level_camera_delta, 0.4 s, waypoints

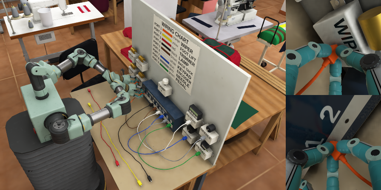R 17 1207 1339, 71 60 37, -52 80 -30, 8, tips 0 -8 148, 13 6 145, -13 6 145. L -24 1210 1467, 74 51 44, 43 -86 27, 10, tips 0 13 150, 14 -3 144, -12 -3 144. Base. Camera 1287, 2 68 74, 100 -2 0

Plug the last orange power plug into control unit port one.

R502503500500500500492t500508497i478492487m522492487 L502501501500500500528t500514495i513492499m484490498 B500500500
